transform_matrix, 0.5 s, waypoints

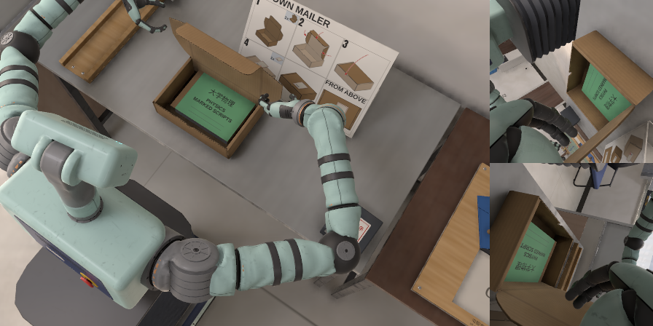R 567 -133 215, 65 46 -60, -62 78 -8, 51, tips 13 7 104, 18 71 105, 4 72 105. L 593 273 218, 62 -67 -42, 78 58 23, 51, tips 13 -7 105, 18 -71 105, 3 -71 105. Base. Camera 51 -390 1318, 27 20 -94, 57 -82 -1
right matrix: -0.432 -0.622 0.653 0.567 -0.427 0.779 0.459 -0.133 -0.794 -0.081 -0.602 0.215; gripper: 0.051; thumb: 0.013 0.007 0.104; index: 0.018 0.071 0.105; middle: 0.004 0.072 0.105
left matrix: -0.091 0.783 0.615 0.593 0.474 0.577 -0.665 0.273 -0.876 0.231 -0.423 0.218; gripper: 0.051; thumb: 0.013 -0.007 0.105; index: 0.018 -0.071 0.105; middle: 0.003 -0.071 0.105
base: 0.000 0.000 0.000

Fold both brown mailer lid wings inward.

right matrix: -0.105 -0.781 0.616 0.592 -0.477 0.583 0.658 -0.147 -0.873 -0.225 -0.433 0.219; gripper: 0.052; index: 0.018 0.070 0.106; middle: 0.004 0.071 0.105
left matrix: -0.089 0.783 0.616 0.593 0.474 0.577 -0.665 0.273 -0.876 0.233 -0.423 0.218; index: 0.018 -0.070 0.105; middle: 0.003 -0.072 0.105
